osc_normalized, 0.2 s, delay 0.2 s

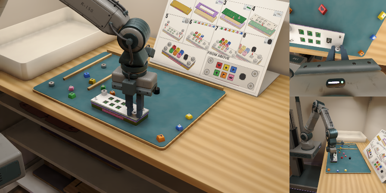R 432 -302 830, -1 1 -100, 43 -91 -1, 17. Camera -167 -991 1428, 58 63 -52, 73 -68 0

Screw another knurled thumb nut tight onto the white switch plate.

[0.000, 0.001, 0.000, -0.012, -0.002, 0.003, 0.52]
